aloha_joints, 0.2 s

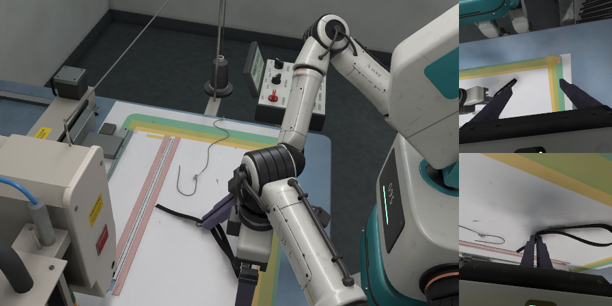R joints 123 16 -124 117 -112 54 -81, 502 -27 20, 58 11 -81, -19 98 0, 7. L joints 134 44 -106 104 124 -98 59, 393 197 185, 0 0 -100, 0 100 0, 128. Torso joints 312. Camera 405 624 866, 7 -73 -68, -98 -17 8
[2.337, 0.761, -1.845, 1.819, 2.163, -1.705, 1.022, 1.00, 2.144, 0.274, -2.164, 2.034, -1.957, 0.951, -1.410, 0.05, 0.312]

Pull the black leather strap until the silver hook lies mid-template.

[2.337, 0.761, -1.845, 1.818, 2.163, -1.705, 1.021, 1.00, 2.143, 0.274, -2.165, 2.032, -1.955, 0.949, -1.412, 0.28, 0.312]
